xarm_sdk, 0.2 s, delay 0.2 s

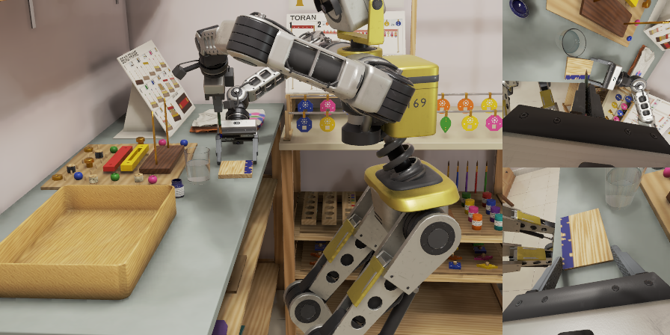R 300 -302 17, 13 73 -67, 98 -18 0, 89. L 357 -156 208, -9 -53 -84, -15 -83 54, 5. Base. Camera 506 1539 591, -13 -94 -31, -99 14 -4
right.set_servo_cartesian([299.8, -301.6, 17.3, 179.9, -47.8, 79.8])
right.set_gripper_position(686)
left.set_servo_cartesian([356.8, -155.6, 208.4, 147.6, -0.4, -9.8])
left.set_gripper_position(41)
base.move(0.0, 0.0, 0.0)

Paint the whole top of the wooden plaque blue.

right.set_servo_cartesian([300.0, -301.5, 17.3, 179.8, -47.8, 79.9])
right.set_gripper_position(609)
left.set_servo_cartesian([309.7, -192.2, 137.4, 133.7, 0.0, -9.8])
left.set_gripper_position(0)
base.move(-0.2, 0.0, 0.0)
